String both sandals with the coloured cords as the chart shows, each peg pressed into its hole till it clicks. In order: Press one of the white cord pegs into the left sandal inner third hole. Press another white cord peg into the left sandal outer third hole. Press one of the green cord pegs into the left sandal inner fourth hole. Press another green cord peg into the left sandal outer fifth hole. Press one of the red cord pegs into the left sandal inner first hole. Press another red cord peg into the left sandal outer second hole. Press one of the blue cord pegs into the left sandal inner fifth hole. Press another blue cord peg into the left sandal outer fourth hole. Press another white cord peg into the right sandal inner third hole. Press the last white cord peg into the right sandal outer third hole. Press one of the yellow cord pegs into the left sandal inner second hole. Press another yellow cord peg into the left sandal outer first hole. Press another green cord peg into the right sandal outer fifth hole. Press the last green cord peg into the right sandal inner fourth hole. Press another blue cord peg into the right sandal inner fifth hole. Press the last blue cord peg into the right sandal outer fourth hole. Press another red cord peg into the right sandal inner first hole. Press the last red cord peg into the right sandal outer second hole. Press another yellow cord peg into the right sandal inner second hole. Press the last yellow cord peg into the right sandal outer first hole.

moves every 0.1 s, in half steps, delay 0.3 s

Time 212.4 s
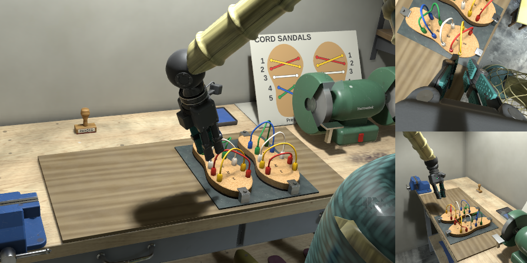C527 R516655543531593521555500417031e581520498

R477452412491500511516
R481464429492500509500
R488474452
R494490478496502501500
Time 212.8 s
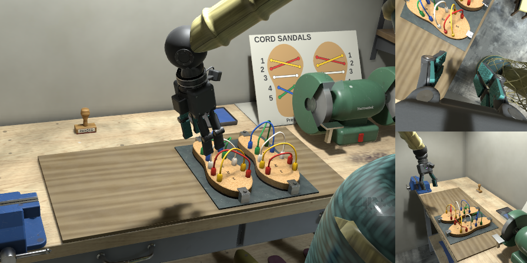C527 R511640525522596516555501417071e590512490

R498498494
hold
hold
hold
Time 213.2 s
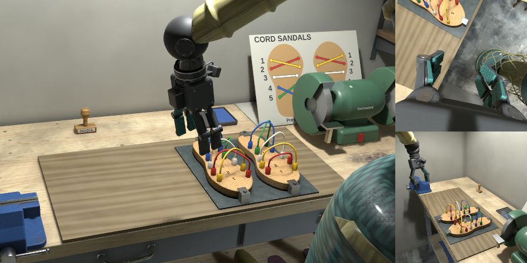C527 R508634514518597513555501417080e594509486

hold
hold
hold
hold
